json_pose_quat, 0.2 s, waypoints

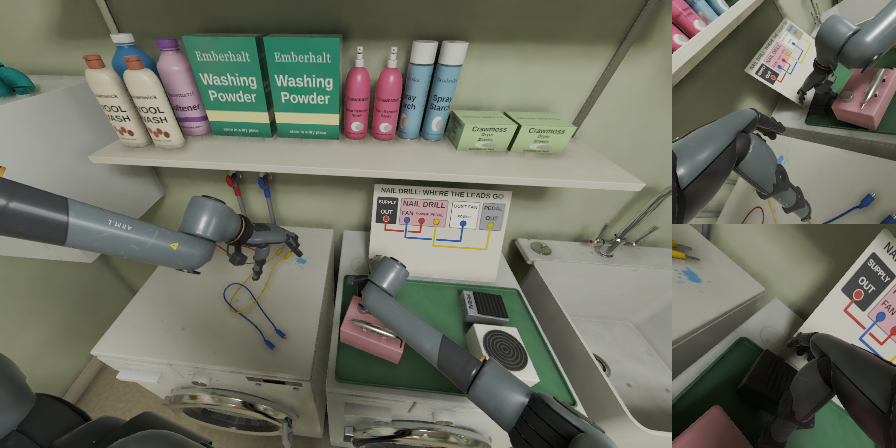R 612 60 37, 1 0 -100, 98 21 1, 96, tips 16 -28 115, 31 122 114, 6 123 115, -20 122 111. L 473 292 216, 0 0 -100, -88 47 0, 96, tips 17 13 122, 29 -106 123, 6 -107 125, -18 -107 121. Base. Camera 132 27 703, 71 23 -66, 31 -95 0
{"right": {"position": [0.612, 0.060, 0.037], "rotation": [0.003, 0.627, 0.779, 0.003], "gripper": 0.096, "thumb": [0.016, -0.028, 0.115], "index": [0.031, 0.122, 0.114], "middle": [0.006, 0.123, 0.115], "ring": [-0.020, 0.122, 0.111]}, "left": {"position": [0.473, 0.292, 0.216], "rotation": [0.000, -0.513, 0.858, 0.003], "gripper": 0.096, "thumb": [0.017, 0.013, 0.122], "index": [0.029, -0.106, 0.123], "middle": [0.006, -0.107, 0.125], "ring": [-0.018, -0.107, 0.121]}, "base": [0.000, 0.000, 0.000]}

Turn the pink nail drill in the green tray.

{"right": {"position": [0.609, 0.060, 0.059], "rotation": [0.001, 0.617, 0.787, -0.001], "thumb": [0.016, -0.041, 0.106], "index": [0.031, 0.122, 0.113], "ring": [-0.020, 0.123, 0.112]}, "left": {"position": [0.472, 0.292, 0.217], "rotation": [0.001, -0.513, 0.858, 0.002]}}
